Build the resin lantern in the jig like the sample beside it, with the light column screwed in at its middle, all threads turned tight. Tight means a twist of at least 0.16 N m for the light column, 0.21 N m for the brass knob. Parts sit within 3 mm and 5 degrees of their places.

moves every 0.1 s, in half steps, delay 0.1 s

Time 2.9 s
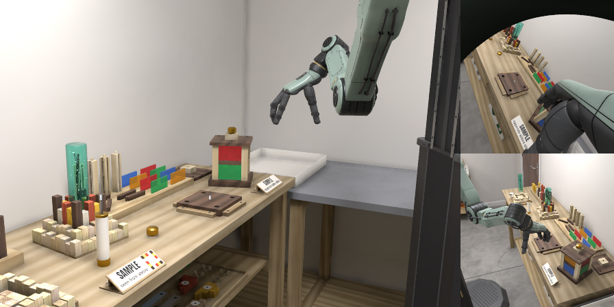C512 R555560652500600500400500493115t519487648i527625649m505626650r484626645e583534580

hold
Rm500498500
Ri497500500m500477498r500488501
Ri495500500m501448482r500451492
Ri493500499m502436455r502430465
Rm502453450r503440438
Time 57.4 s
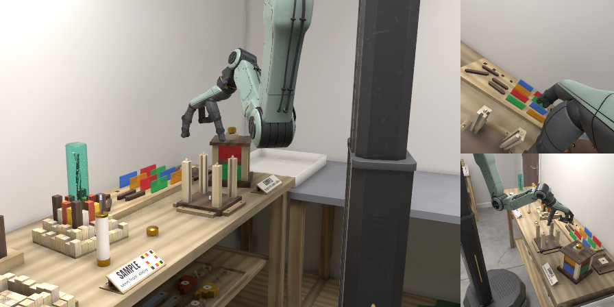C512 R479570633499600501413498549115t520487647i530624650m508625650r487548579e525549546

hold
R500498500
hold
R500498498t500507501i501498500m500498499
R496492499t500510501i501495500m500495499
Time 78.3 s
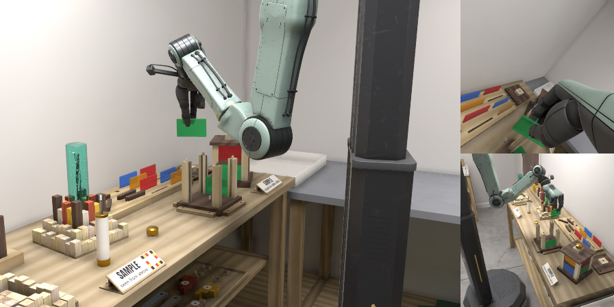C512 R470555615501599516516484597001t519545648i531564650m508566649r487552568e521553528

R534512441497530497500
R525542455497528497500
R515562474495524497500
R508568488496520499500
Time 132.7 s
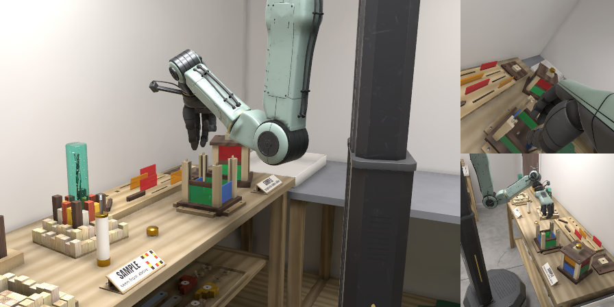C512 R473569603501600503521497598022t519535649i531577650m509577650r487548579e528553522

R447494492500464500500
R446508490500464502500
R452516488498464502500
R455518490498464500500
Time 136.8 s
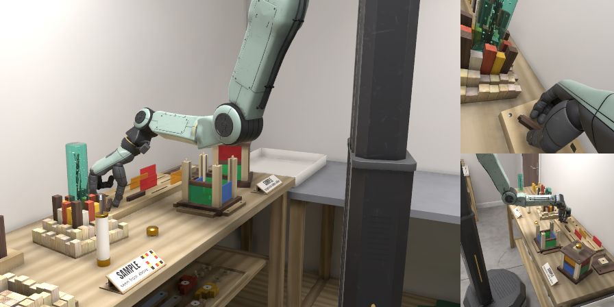C512 R411613591499600500401499486019t519537649i531575650m509575650r487548579e504547543

Rt500505500i500494500m500495500
Rt500505500i500494500m500495500
Rt500505500i500494500m500495500
R500502500t500501499i500498499m500499499
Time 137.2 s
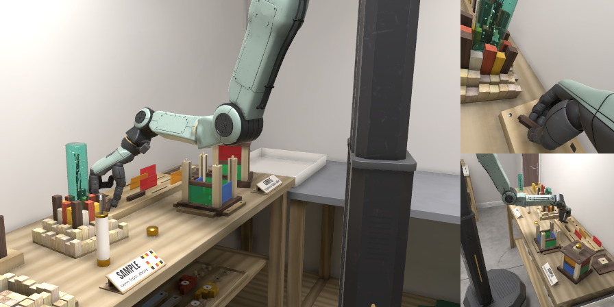C512 R411613591499600500401499486010t519540649i531569651m509570651r487548579e504547543

Rt501508497i499496498m499497498r500500499
Rt502515495i498494497m499494497r500500497
Rt502519494i498492497m499492496r500500496
R500498500
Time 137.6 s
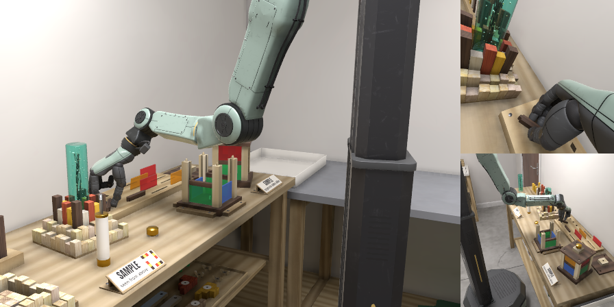C512 R412613591500600500401499486008t519542648i530569650m508569650r487548577e504547543

R502480500i499491497r500500497
R504458501r500500497
R520438506r500500497
R541426507r500501497
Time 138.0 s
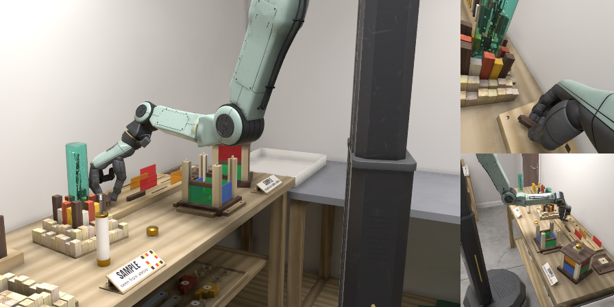C512 R413605592499600500401499486008t519542648i531568650m508569649r487548573e506548542

R562430510r500501497
R577442515
R586454517r500501497
R590458518
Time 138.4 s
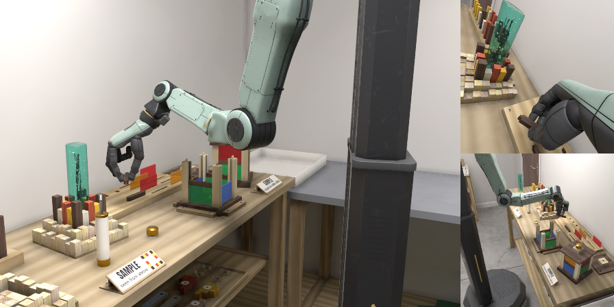C512 R429591595499600500401499486008t519542648i531568650m508569649r487549570e514550539

R592462518
R592464518r500502499
R593462520500506498500
R592462518500512498500
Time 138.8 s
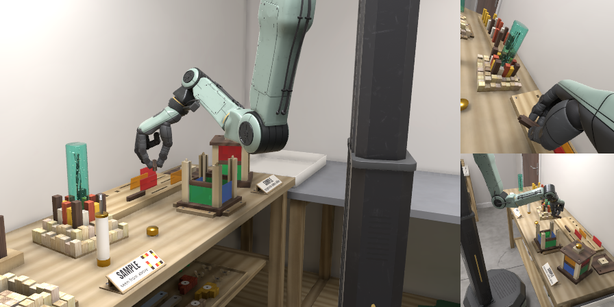C512 R450582599498600500401498488008t519542648i531568650m508569649r487551567e521552536

R592462518500520498500
R592464518500530498500
R590464518500534500500
R590466516500534500500
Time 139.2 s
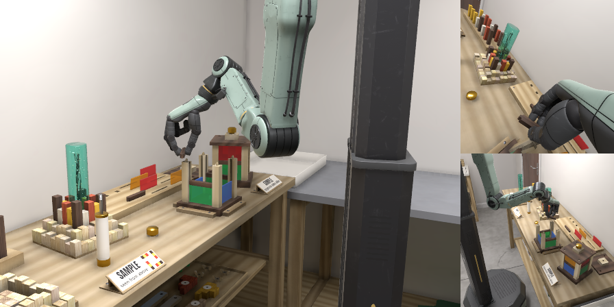C512 R470574603497600501400497508008t519542648i531568650m508569649r487552567e527553531

R590468516500534500500
R588472519500534500500
R580490517500530500500
R565512514500524500500
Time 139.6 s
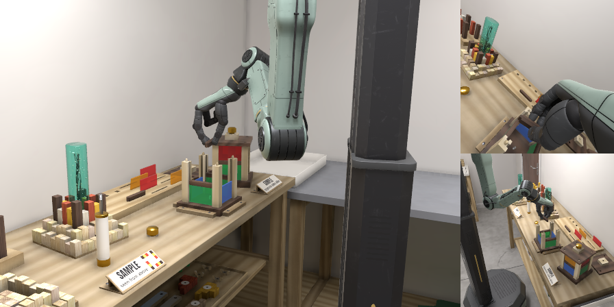C512 R489569607496600502406496533008t519542648i531568650m508569649r487552567e530553525

R543534509500520498500
R524548505500516498500
R509544502
R502534500502502500500
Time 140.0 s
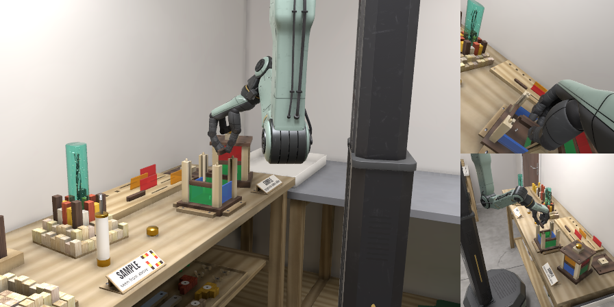C512 R496577608496600501410496543008t519542648i531568650m508569649r487552567e531554519

R500518500
hold
hold
R500500500
R500502500500502498500
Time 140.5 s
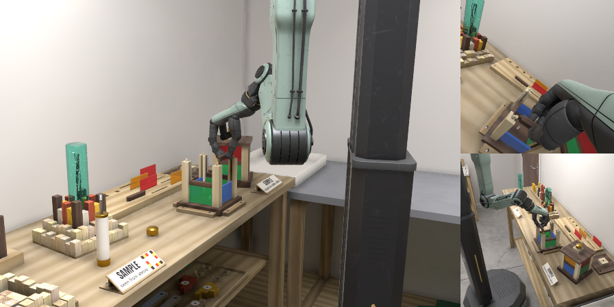C512 R496580608496600502410496543008t519542648i531568650m508569649r487552567e531553518

R500504498
R498506498497502497500
R498506500497504497500
R500508502
